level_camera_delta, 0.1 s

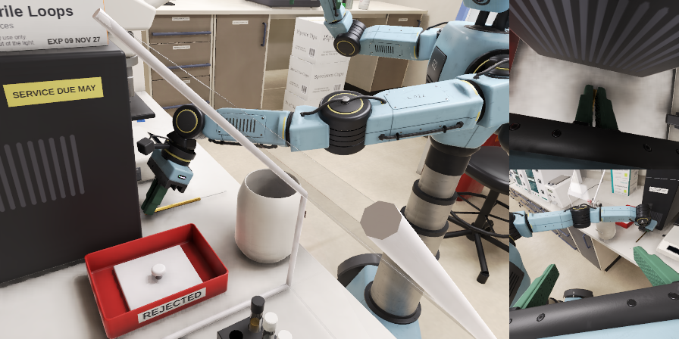R 166 96 1060, -8 45 -89, -100 1 9, 110. L -189 490 650, -43 86 -28, -53 1 85, 6. Camera 508, 4 50 86, 100 -8 0

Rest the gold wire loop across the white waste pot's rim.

L502477499500500500494
